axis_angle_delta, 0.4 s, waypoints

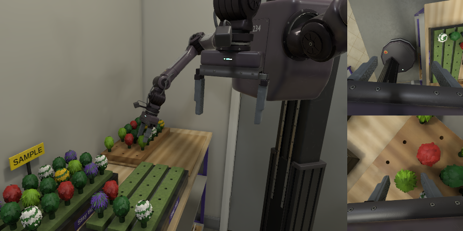R 406 -432 108, 37 10 -92, 24 -97 0, 62. L 332 258 417, 0 0 -100, 72 -70 0, 110. Base. Camera 566 690 546, -26 -93 -28, -96 26 2

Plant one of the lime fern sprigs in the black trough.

right position: 0.0 0.0 -2.3; rotation: -0.49 -0.75 -0.45 0.2
left position: 0.0 0.0 0.0
base: 0.0 0.0 0.0
